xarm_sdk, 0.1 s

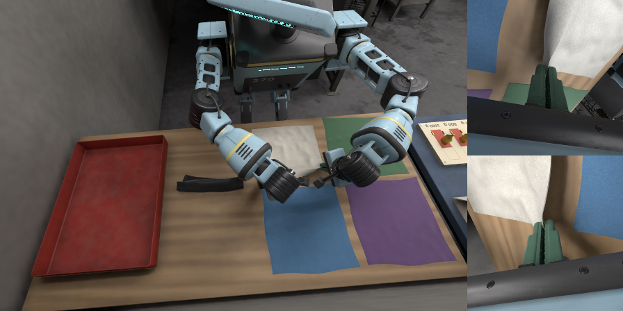R 550 -98 899, -50 -2 -87, 86 14 -50, 3. L 528 105 902, -49 -1 -87, -85 -22 48, 3. Base. Camera 863 -209 1597, -51 0 -86, 7 100 -4
right.set_servo_cartesian([549.9, -97.7, 899.0, -150.0, -3.2, 97.2])
right.set_gripper_position(21)
left.set_servo_cartesian([528.3, 105.4, 901.9, 150.9, 5.7, -78.8])
left.set_gripper_position(21)
base.move(0.0, 0.0, 0.0)

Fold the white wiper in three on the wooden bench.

right.set_servo_cartesian([549.8, -97.7, 899.8, -150.4, -3.3, 97.2])
right.set_gripper_position(36)
left.set_servo_cartesian([528.5, 105.6, 902.0, 151.1, 5.5, -78.8])
left.set_gripper_position(33)
base.move(0.0, -0.1, 0.0)
